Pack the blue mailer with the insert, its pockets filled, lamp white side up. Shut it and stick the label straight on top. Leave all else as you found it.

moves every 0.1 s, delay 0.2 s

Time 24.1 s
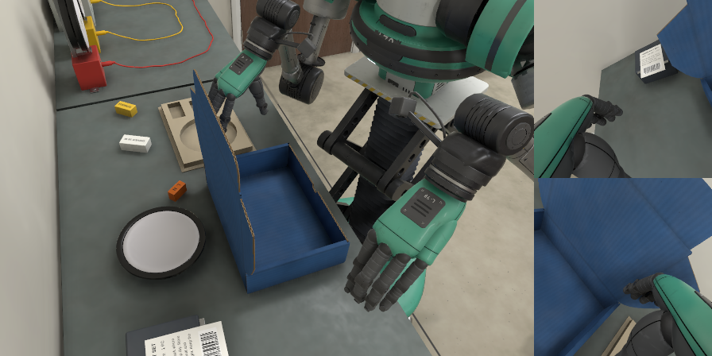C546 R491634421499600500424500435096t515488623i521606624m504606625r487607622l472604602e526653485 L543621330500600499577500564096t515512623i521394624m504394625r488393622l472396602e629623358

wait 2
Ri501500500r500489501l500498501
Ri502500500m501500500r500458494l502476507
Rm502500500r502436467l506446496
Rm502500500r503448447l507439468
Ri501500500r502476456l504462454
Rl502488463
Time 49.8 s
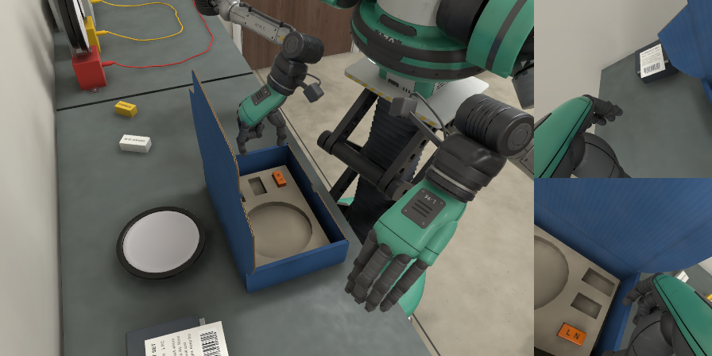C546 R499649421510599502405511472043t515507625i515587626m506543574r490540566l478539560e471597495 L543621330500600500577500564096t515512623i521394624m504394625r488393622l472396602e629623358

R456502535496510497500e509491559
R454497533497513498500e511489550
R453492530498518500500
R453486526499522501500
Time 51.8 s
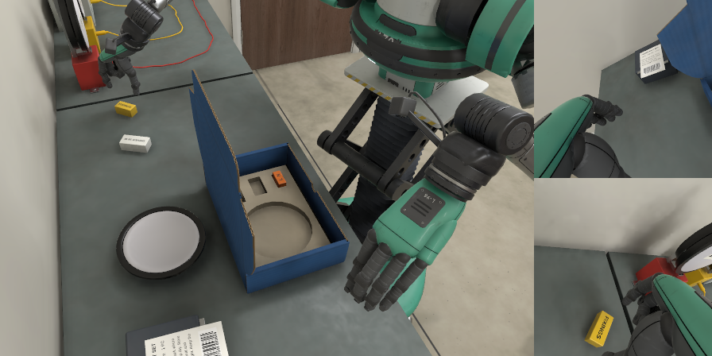C546 R412653478501600500408501539044t515506624i515588626m506543574r490540566l478539560e480590540 L543621330500600499577500564096t515512623i521394624m504394625r488393622l472396602e629623358

hold
hold
hold
R500508499
R501517499
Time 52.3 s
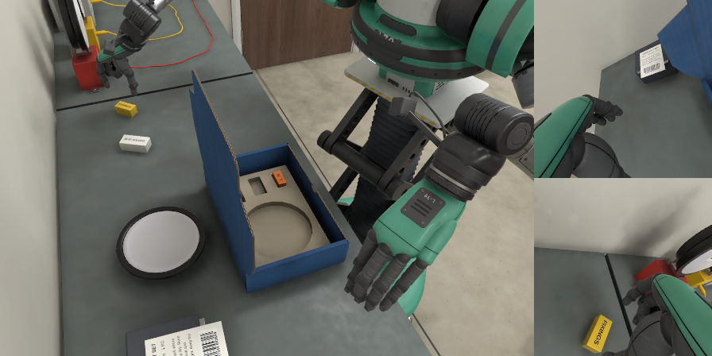C546 R410653479500600500408500539044t515506624i515588626m506543574r490540566l478539560e480590540 L543621330500600499577500564096t515512623i521394624m504394625r488393622l472396602e629623358

R501525498
R500526498t500503500i500499500
R500524499t500508500i500494500e497503494
R501518499t500512500i500490500
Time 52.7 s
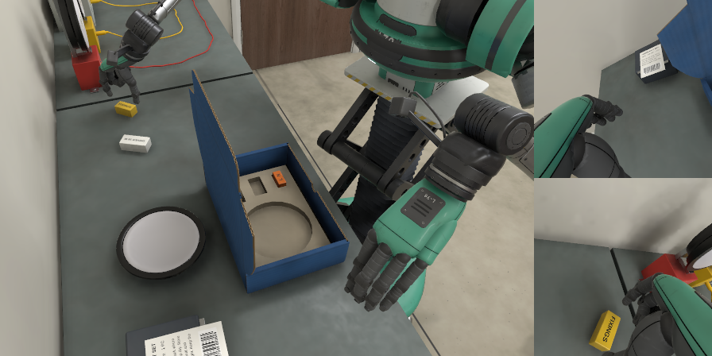C546 R411661478500600500408500539044t515506624i515588626m506543574r490540566l478539560e480592539 L543621330500600499577500564096t515512623i521394624m504394625r488393622l472396602e629623358

R500510500t500511500i500490500
Rt500499500i500498500
Rt500503499i500496499r500500499l500500499
Rt501509499i501491499m500500497r500500497l501500497
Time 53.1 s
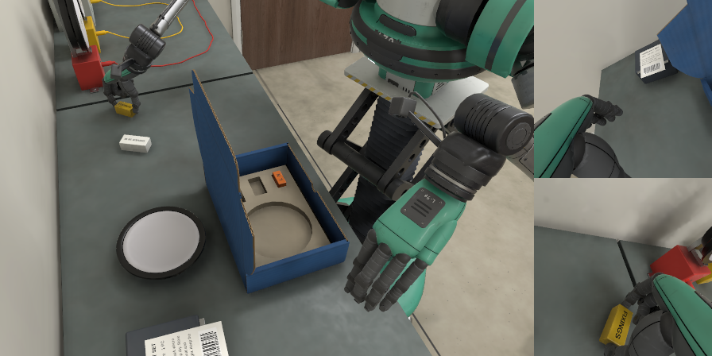C546 R411667478500600500408500539030t515516625i515579626m506543574r490540566l478539560e479593537 L543621330500600499577500564096t515512623i521394624m504394625r488393622l472396602e629623358

Rt501516498i501485498
Rt501514498m500500497r500500497l501501497
Rt501516497i501485497m500500497r500500497l501501497
Rm500500497
R500498500m500500497r500500497l500500498
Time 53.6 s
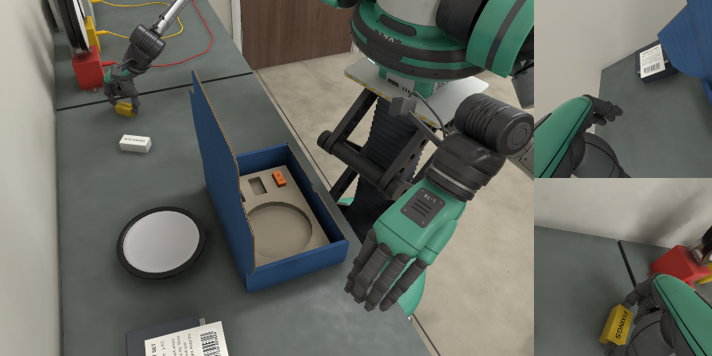C546 R411667478500600500408500539027t515517624i515577625m506543571r490540563l479539557e479593537 L543621330500600499577500564096t515512623i521394624m504394625r488393622l472396602e629623358

R502487499t501515498m500500497r500500497l500500498
R505474497501498500500
R515466490502492499500m500500497r500501498l500501498
R527466482503487498500
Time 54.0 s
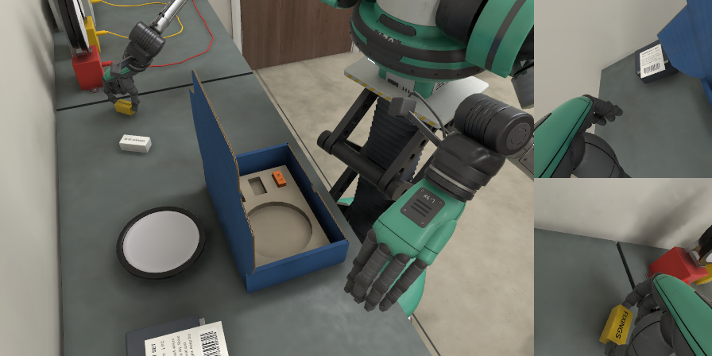C546 R411664478500600500408500538027t515517624i515576625m506543567r490540559l479540554e479593537 L543621330500600499577500564096t515512623i521394624m504394625r488393622l472396602e629623358

R538476475504482497500
R544489471505479497500m500501498r499501499l500501499
R547500469505478496500
R548504470505477496500
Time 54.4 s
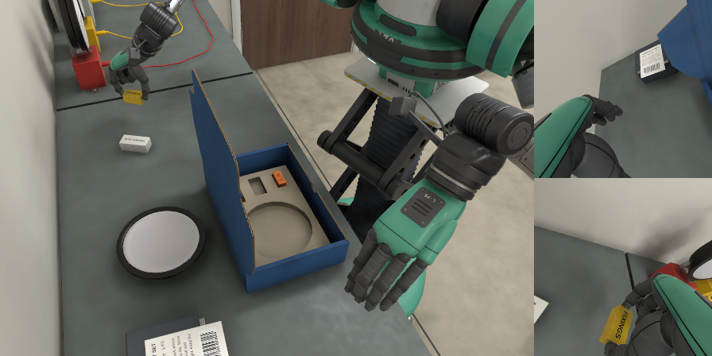C546 R423653470502600505402501519027t515517624i515576625m506543564r490541558l479541552e480590541 L543621330500600499577500564096t515512623i521394624m504394625r488393622l472396602e629623358

R549503471504475497500m500501499r500501499
R550500472504474497500e497498496
R550497474504473496500
R550494475503472496500
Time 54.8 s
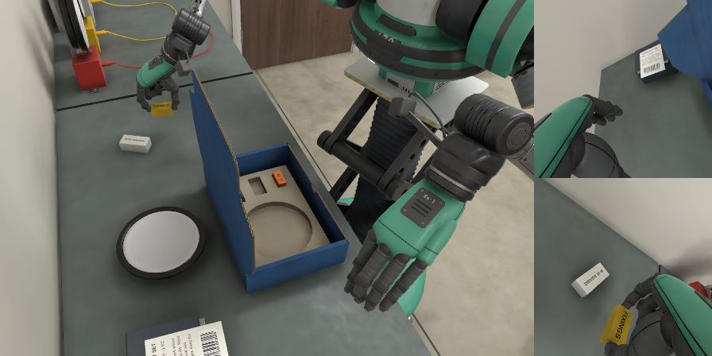C546 R443654458503599513401505485028t515517624i515576625m506545562r490542557l478542551e480591539 L543621330500600499577500564096t515512623i521394624m504394625r488393622l472396602e629623358

R550492477503471496500
R550490479503470495500
R547489480503470495500
R545488480503471496500
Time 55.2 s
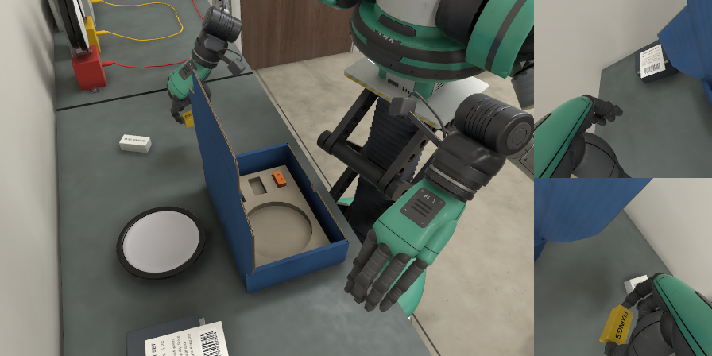C546 R463651448502598519415512448028t515517624i515576625m506545562r490542556l478542551e478590537 L543621330500600499577500564096t515512623i521394624m504394625r488393622l472396602e629623358

R542488479502471497500
R539489477502470498500e492497480
R536490474501470499500t500515497i502485498r500501499e491497476
R532490471500470500500e491498473
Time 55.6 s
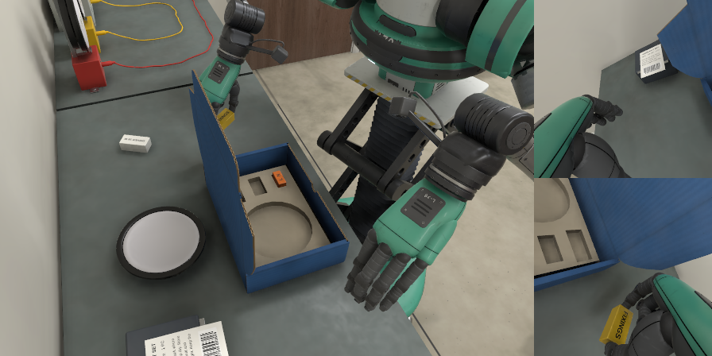C546 R481647439498597523445518419028t515517624i515576625m506545562r490542556l478542551e476590532 L543621330500600499577500564096t515512623i521394624m504394625r488393622l472396602e629623358

R526492468499471500500
R521493465498471500500
R517495463496471500500
R514499463495471500500
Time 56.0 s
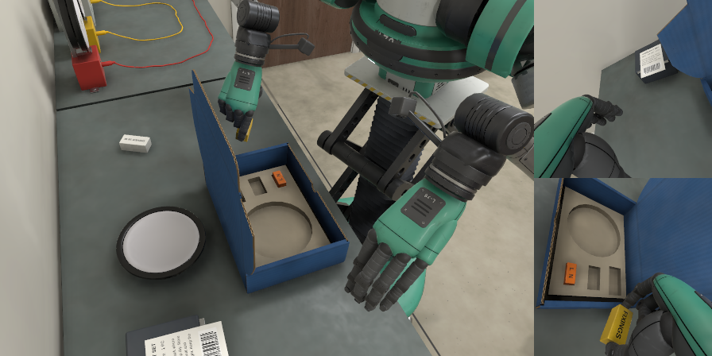C546 R493643427488597521484519403028t514518624i515577625m506545562r490543556l478542551e472590521 L543621330500600499577500564096t515512623i521394624m504394625r488393622l472396602e629623358

R511509464494472500500
R509519468495475500500
R506525479496484500500
R503524490498492500500e501508493
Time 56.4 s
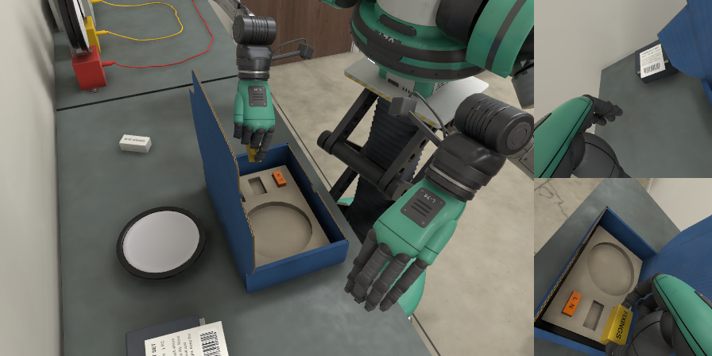C546 R498645411482598509524513404028t514518624i515577625m506545562r490543556l478542551e470592510 L543621330500600499577500564096t515512623i521394624m504394625r488393622l472396602e629623358

R500516498
R500506500
hold
hold
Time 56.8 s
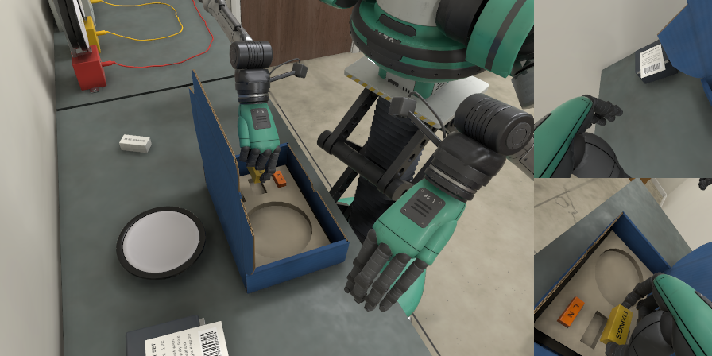C546 R499653407481598505535511407028t514518624i515577625m506545562r490543556l478542551e470595505 L543621330500600499577500564096t515512623i521394624m504394625r488393622l472396602e629623358

R500506502500501499500
R501513505
R501518504
R501518502499500499500
R500514500
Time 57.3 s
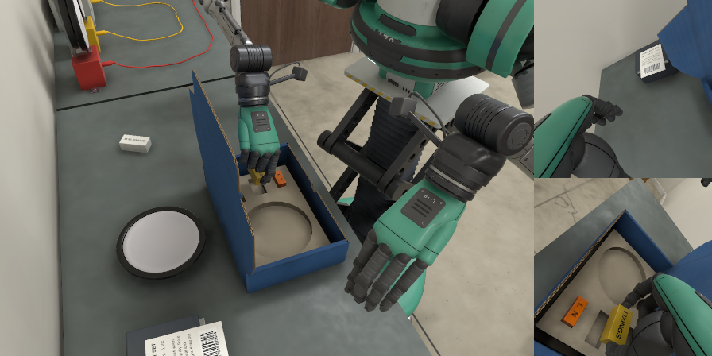C546 R499655408482598505534511407028t514518624i515577625m506545562r490543556l478542551e471597506 L543621330500600500577500564096t515512623i521394624m504394625r488393622l472396602e629623358

R500509500500500500500
R500505500
R501504500
hold
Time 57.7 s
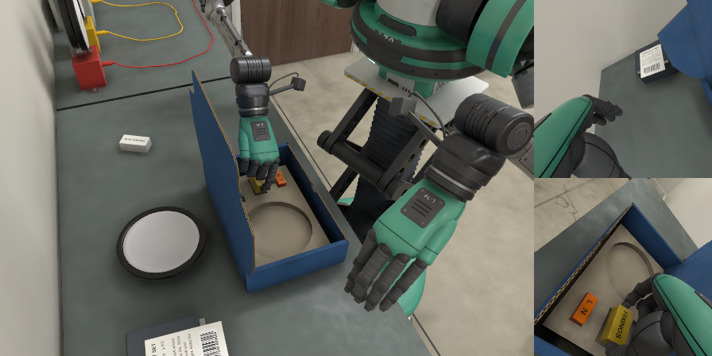C546 R500661408483598504534510407028t514518624i515577625m506545562r490543556l478542551e471599507 L543621330500600499577500564096t515512623i521394624m504394625r488393622l472396602e629623358

R502501499
R502501499500500499500
R501502500499500497500
R498504501498501494500
